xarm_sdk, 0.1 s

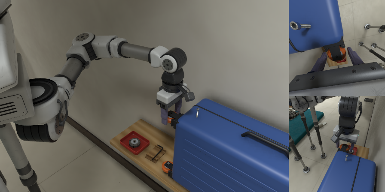R 658 -18 316, 1 0 -100, -93 -36 -1, 66. Base. Camera 285 -598 878, 34 75 -57, 90 -43 -2
arm.set_servo_cartesian([657.6, -18.3, 315.7, -179.2, -0.2, -68.7])
arm.set_gripper_position(509)
base.move(0.0, 0.0, 0.0)

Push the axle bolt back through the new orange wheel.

arm.set_servo_cartesian([657.6, -18.3, 324.7, -179.2, -0.2, -68.7])
base.move(0.0, 0.1, 0.0)
